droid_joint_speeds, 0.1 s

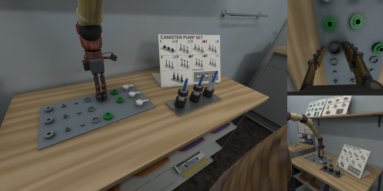R joints -18 60 28 55 0 37 -83, 707 216 38, 0 0 -100, -98 -19 0, 59. Torso joints 409. Base. Camera 156 201 397, 76 -29 -57, -32 -95 6

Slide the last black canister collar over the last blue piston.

[0.00, 0.02, 0.01, -0.01, 0.00, -0.03, 0.00, 0.55, 0.000, 0.000, 0.000, 0.00]
